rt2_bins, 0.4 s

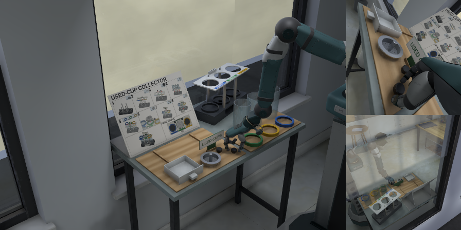R 347 -389 27, 0 0 -100, 57 -82 0, 21, tips 15 21 124, 15 72 125, 6 43 74. Base. Camera 1557 540 1077, -58 -64 -50, -73 68 -3

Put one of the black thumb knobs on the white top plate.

0 128 128 128 128 128 128 226 128 134 128 128 121 128 128 128 128 128 128 128
